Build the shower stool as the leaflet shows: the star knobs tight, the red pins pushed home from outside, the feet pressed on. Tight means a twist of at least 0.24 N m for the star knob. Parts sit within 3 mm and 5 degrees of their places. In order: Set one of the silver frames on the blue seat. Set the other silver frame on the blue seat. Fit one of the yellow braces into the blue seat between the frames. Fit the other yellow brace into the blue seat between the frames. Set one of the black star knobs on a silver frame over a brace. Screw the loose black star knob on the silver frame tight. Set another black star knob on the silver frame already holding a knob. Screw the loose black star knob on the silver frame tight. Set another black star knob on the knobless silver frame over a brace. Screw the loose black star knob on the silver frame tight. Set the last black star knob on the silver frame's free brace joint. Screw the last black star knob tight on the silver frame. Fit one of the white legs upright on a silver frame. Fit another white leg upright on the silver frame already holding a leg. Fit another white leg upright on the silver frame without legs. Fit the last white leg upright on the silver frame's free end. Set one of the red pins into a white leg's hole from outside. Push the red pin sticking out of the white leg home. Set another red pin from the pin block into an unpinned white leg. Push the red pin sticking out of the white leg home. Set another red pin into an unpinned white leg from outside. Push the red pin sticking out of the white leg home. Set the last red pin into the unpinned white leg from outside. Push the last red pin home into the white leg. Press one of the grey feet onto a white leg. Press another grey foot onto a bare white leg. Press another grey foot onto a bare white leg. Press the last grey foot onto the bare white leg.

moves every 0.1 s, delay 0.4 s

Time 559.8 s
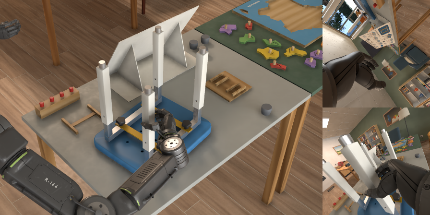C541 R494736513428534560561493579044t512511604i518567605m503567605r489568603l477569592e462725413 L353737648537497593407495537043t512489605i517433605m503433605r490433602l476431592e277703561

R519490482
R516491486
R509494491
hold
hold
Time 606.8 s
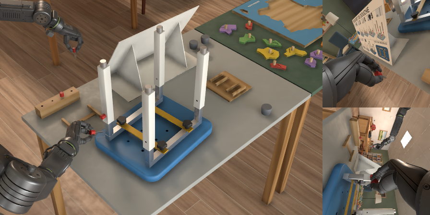C541 R447759518568545558454464581007t512527604i520543606m506550605r492536547l482535543e423700416 L415757636501600500406501465008t513473604i520454605m505451605r491464547l482465543e321700611

R544503466510492481500e509519518
R541502476508493484500e511521522
R536501488506495487500
R527500501
R519499509
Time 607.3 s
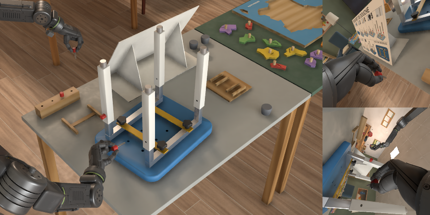C541 R467760501568515572434469569007t512527604i520543606m506550605r492536547l482535543e423701416 L415756636501600500407501465008t513473604i520454605m505451605r491464547l482465543e321699611

R510498510
R504498506
Rt503515495i499495498
hold
hold
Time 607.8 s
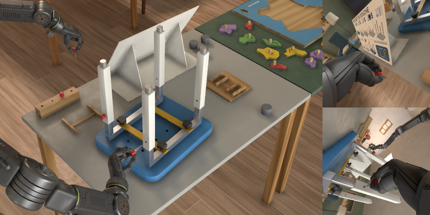C541 R480760499564501577426474562007t512527604i520543606m506550605r492536547l482535543e426708424 L415757636501600500407501465008t513473604i520454605m505451605r491464547l482465543e321700611

hold
hold
R498498501
hold
hold
